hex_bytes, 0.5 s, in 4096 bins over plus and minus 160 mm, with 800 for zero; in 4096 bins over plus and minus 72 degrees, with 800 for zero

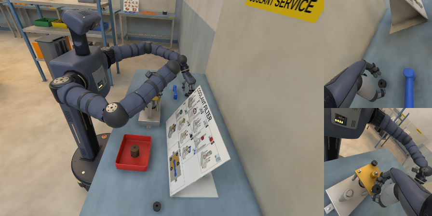R 12 482 734, 0 100 0, -36 0 93, 22, tips 15 28 124, 24 65 125, 6 65 125, -10 43 56, -22 42 51. L 220 602 972, -1 100 0, -64 0 77, 38, tips 15 -20 124, 24 -73 125, 6 -73 125, -10 -40 66, -21 -40 59. Base. Camera 1497, 4 62 78, 100 -6 0

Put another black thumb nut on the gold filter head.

800800800800800800ED98008008008008008008008008008008008008008008007AC7EE8377FB8077F0998800800800800800800800800800800800800800800800800800800
